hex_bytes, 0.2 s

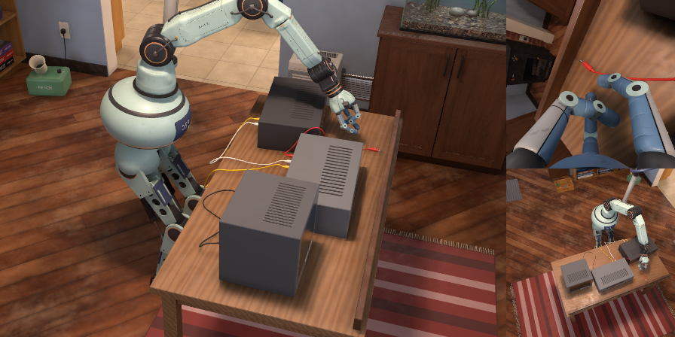R 422 1215 1961, 59 76 -27, -73 64 23, 29, tips 0 28 103, 17 10 147, -17 10 146. Base. Camera 1307, 2 58 81, 100 -3 0

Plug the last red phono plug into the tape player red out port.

797848A1C86D89D83ECB7800800800800800800800800800800800800
